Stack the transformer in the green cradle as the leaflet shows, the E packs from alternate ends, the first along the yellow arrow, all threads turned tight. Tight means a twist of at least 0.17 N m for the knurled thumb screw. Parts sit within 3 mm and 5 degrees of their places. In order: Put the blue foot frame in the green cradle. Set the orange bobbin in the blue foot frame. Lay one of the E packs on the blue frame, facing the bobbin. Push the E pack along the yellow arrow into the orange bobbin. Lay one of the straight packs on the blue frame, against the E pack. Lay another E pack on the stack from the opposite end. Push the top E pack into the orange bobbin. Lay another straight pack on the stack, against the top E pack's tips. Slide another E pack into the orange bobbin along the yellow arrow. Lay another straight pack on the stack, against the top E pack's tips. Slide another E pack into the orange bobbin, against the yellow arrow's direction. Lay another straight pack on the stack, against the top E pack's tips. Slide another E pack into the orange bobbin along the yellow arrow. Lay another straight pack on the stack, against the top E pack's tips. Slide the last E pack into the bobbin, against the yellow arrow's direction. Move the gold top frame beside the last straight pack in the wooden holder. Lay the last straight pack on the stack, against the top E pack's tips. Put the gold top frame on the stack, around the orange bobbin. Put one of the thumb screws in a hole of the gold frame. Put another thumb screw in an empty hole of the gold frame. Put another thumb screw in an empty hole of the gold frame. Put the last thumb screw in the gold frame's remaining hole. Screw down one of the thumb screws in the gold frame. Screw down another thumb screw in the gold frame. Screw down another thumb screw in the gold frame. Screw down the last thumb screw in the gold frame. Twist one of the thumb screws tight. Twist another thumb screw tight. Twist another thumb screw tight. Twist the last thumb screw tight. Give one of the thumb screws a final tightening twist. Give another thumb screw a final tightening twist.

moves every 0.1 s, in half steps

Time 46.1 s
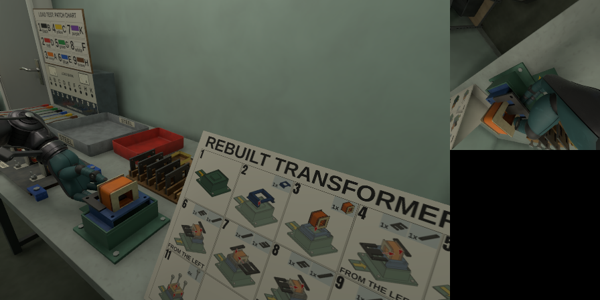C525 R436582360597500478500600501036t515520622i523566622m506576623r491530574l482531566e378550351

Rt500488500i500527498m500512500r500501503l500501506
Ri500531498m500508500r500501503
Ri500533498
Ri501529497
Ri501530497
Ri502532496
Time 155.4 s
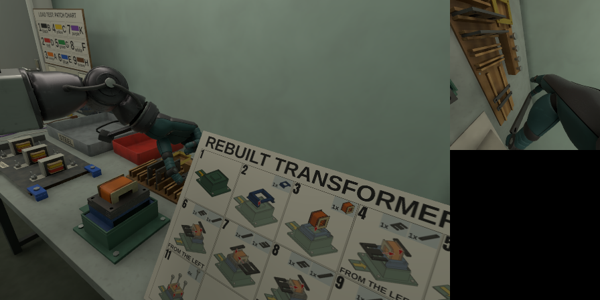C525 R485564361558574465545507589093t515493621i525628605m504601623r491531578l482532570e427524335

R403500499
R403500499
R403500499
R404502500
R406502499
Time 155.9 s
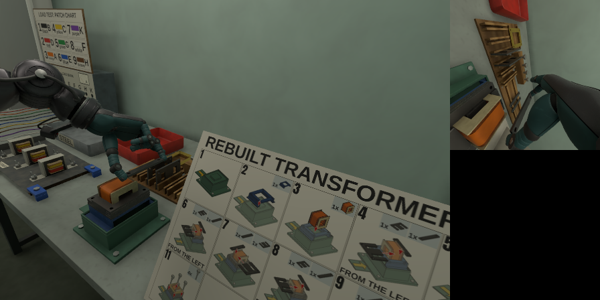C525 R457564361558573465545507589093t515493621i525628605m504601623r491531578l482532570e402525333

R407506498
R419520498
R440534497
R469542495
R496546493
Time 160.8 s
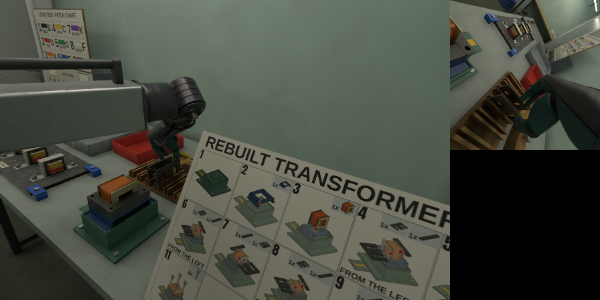C525 R465576397518594530414499552029t515523622i524567623m506566623r491531578l482532570e463528354

R500500500t500505500
Rt500505500
R500502500t500503499i500498499m500498499
R500508500t500503500i500500499m501500500
R500516500
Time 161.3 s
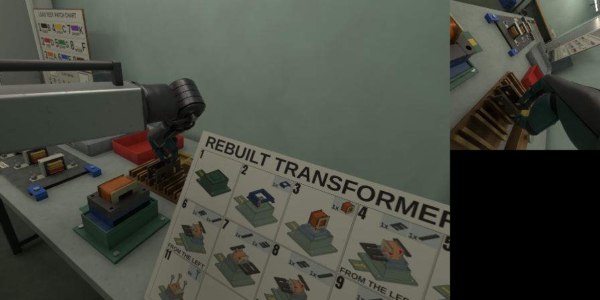C525 R465577397518594530415499552020t515529622i524564622m506565623r491531578l482532570e462529354

R500526500t500501500i500501500m500501500
R500534500500502500500
R500528500
R500514500
R500506500
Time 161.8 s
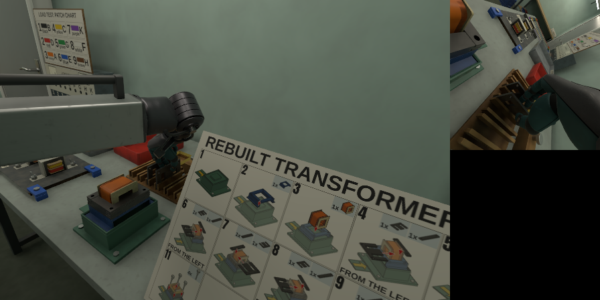C525 R465583397518594530415499553020t515530622i524565623m506565623r491531578l482532570e462535353

hold
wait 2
Rt500503500i500498500m500497500
Rt500505500i500497500m500496500
Ri500497500m500496500
Rt500505500i500496500m500496500
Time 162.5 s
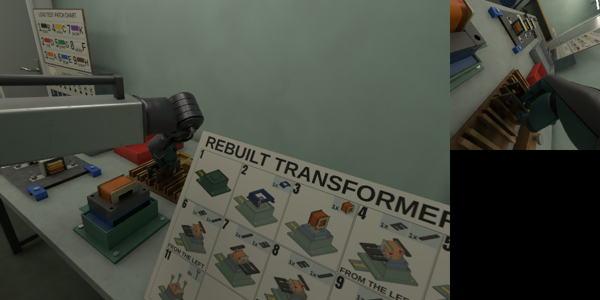C525 R465584397518594530415500553013t515534622i524562623m506562623r491531578l482532570e462535353

Rt500504500m500496500
Rt500504500i500497499m500496500
Rt500504500i500496499m500496500
Rt500504500m500496500
Rt500504500i500501500m500495500
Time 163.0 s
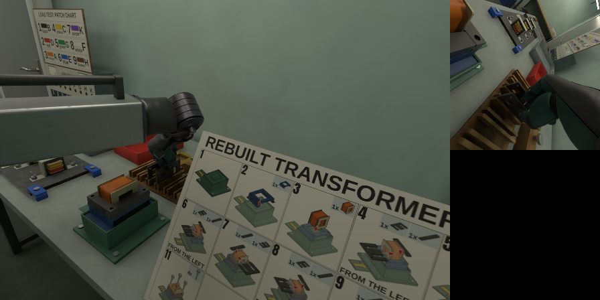C525 R465583397518594530415500553003t515539622i524557622m506557623r491531578l482532570e462535353

Rt500499500m500501500
hold
Rm500501499
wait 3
Rt500504499i500504501m500499500
Rt501510496i499501500m500496498r500499497l501500499
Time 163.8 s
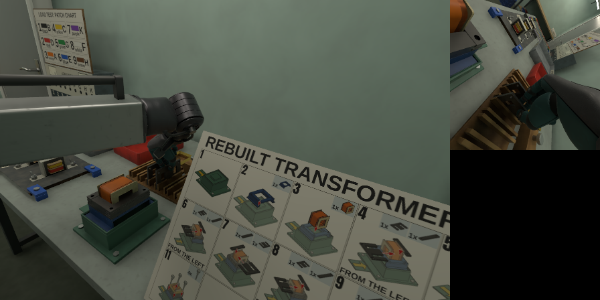C525 R465584397518594530415500553006t515538622i524560622m506557623r491531578l482532570e462535353

Rt500504500i500502501m500497500r500500499l500501501
Rt500499500i500498500m500499500
Rm500499500
Ri500497500
Ri500496499
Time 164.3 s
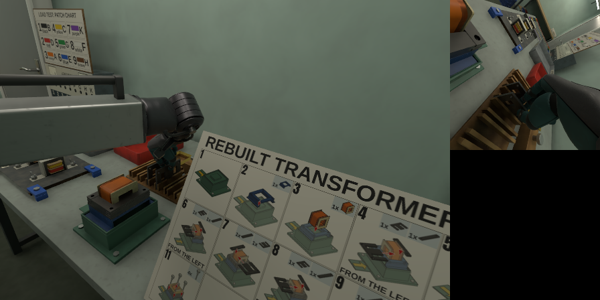C525 R465583397518594530415500553005t515538622i523560622m506557623r491532578l481533570e462535353

Ri500496499
Ri500496499
Ri501500500
Ri500504501
Rt500506498i499502501m500496499l501500500
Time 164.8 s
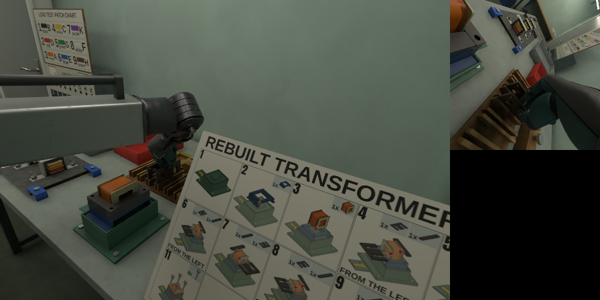C525 R465584397518594530415500553004t515538622i524559622m506557623r491532578l481533570e462535353

Rt501512496i499498500m499493498r501499496l501499497
Rt502515494i499494499m499491496l502499496
Rr500499496
R500498500t501514494i499495499m499490495r500499496l502500496
R500492500r500499496l501500496
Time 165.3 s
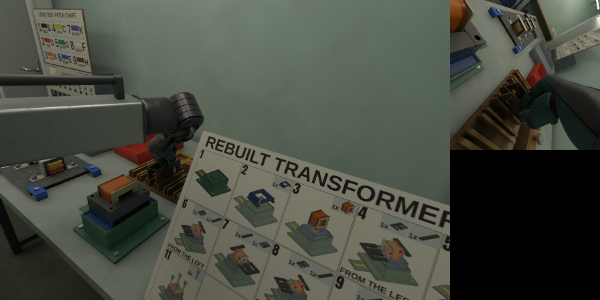C525 R465583397518594530415500553000t515541621i523556622m506556623r492530574l483531565e462535353

R500478500i499496499r500499496
R500458500r500499496l501499496
R494438501497500495500r500499496l501500496
R482424502492500486500
R470430497483500473500r500499496l500500497
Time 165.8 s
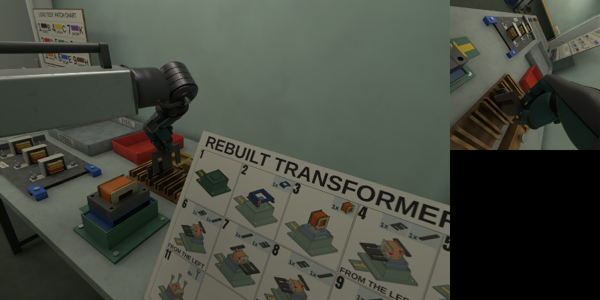C525 R462569397525593525415509553000t515541621i523557622m505555623r492529568l484531559e458522355

R460452492474500457500r500500496
R454472486467500445500
R452488483460500438500r500500497
R447500479458500435500
R438508472456500433500
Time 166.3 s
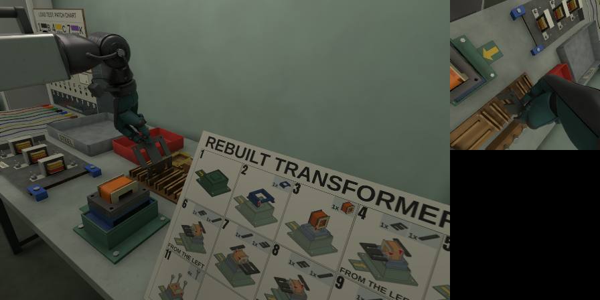C525 R450563391572569496437567539000t515541622i523557622m505555623r492528565l483531557e423511364

R426516463456500433500
R416524458459500433500
R417526452462500439500
R430528447468500447500
R447532444473500460500
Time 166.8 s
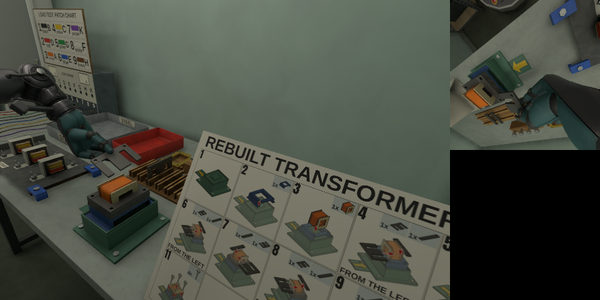C525 R431568377597516481486599509000t516540622i523557622m505554622r492528565l483531557e381530364

R463532440481500472500
R477526446487500482500
R487518463494502490500
R493510481497502495500t499514494m501493497r500501498l501500500
hold
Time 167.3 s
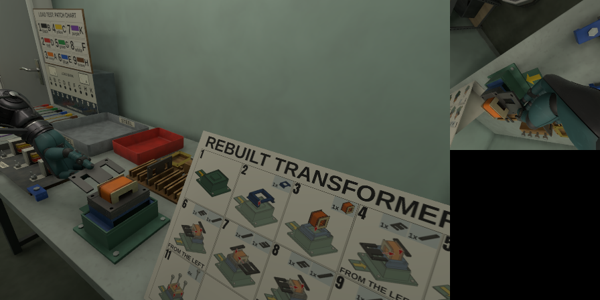C525 R425572367598501480499600501001t516540622i523557622m506555623r492529565l483531557e370542356

R502502499
hold
hold
hold
R505500497495500503500
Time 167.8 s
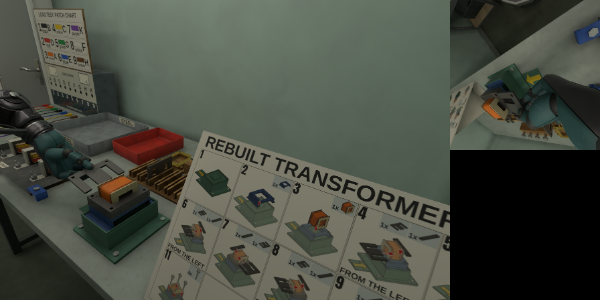C525 R426573367598501480499600500001t515540622i523557622m507555623r492529564l483531556e370542356

R509500495491500505500
R514502492490500506500
R519504489490500506500
R519502489
R514502492498502501500
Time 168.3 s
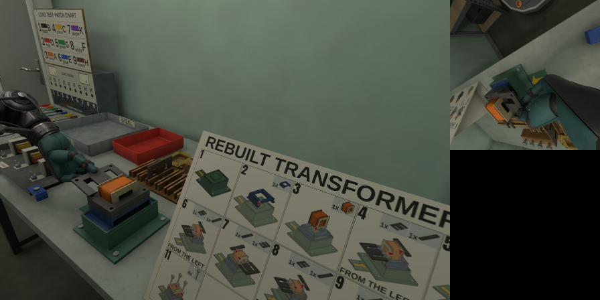C525 R429573364598504480494600493001t515540622i523557622m507555623r492529564l483531556e374541356

hold
hold
hold
R506500499
R510500496
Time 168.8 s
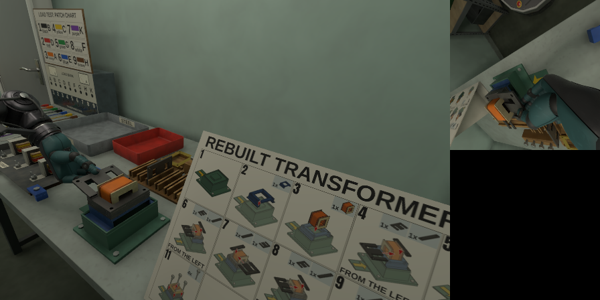C525 R430574363598505479494600493001t515540622i523557622m507555623r492529564l483531556e375542356

R511502495
R510506494
R510510494
R513510494
R515508493
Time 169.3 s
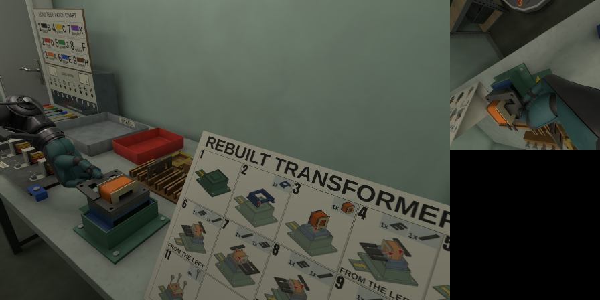C525 R433576362598504479494600493000t515541621i523557622m507555623r492529564l483531556e377543355

R516506492498500501500
R516504492
R513504494
hold
hold
R502500499
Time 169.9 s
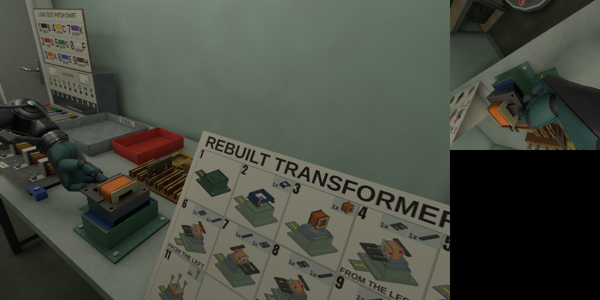C525 R436577360598505479494599492000t515541621i523557622m507555623r492529564l483531556e380544353

hold
Rm498491496
R503500501
hold
R504500500
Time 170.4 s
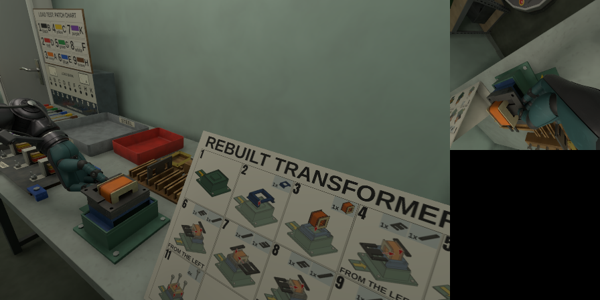C525 R436577360598505479494599492000t515541621i523557622m505555623r492529564l483531556e380544353

hold
R503500501
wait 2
Rt500507498i500498500m500495498
Rt500499500i500499500m500499500r500500499
Ri500501500m500501500r500500499
Rr499500500
Rt500500499i500501500m500501499r499500500
Rt500499499i500501500m500501499r500500499
